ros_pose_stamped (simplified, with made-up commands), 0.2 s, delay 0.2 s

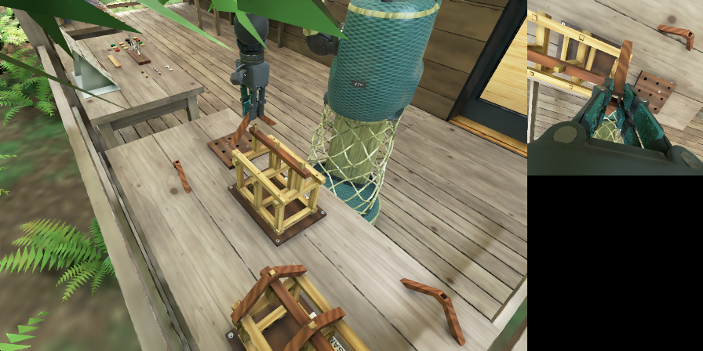R 718 -185 311, 1 0 -100, -34 -94 0, 18. Base. Camera 1336 211 743, -62 -37 -69, -50 86 0
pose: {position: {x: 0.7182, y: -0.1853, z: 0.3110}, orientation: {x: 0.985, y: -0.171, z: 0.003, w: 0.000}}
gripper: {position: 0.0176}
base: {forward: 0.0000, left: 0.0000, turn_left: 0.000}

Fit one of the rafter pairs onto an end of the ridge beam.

pose: {position: {x: 0.7145, y: -0.1789, z: 0.2907}, orientation: {x: 0.978, y: -0.208, z: 0.001, w: -0.001}}
gripper: {position: 0.0100}
